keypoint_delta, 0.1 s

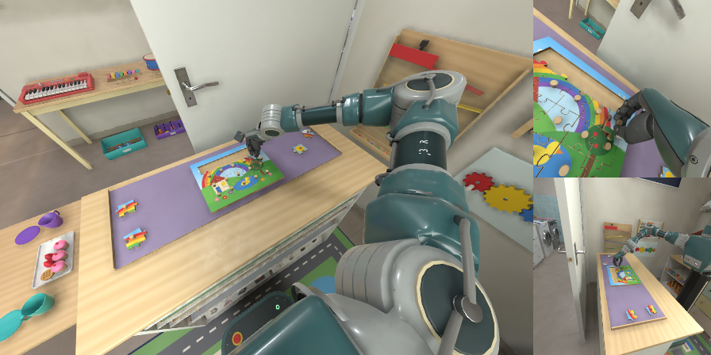R -48 490 511, 0 100 -2, -52 2 85, 4, tips 15 35 125, 24 54 125, 7 54 126, -10 41 61, -22 40 56. Base. Camera 540, 0 78 62, 100 0 0

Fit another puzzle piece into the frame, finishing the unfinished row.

R500503500497500505502499497t500504499i499498499m500497499r500500500l500500500 B500500500
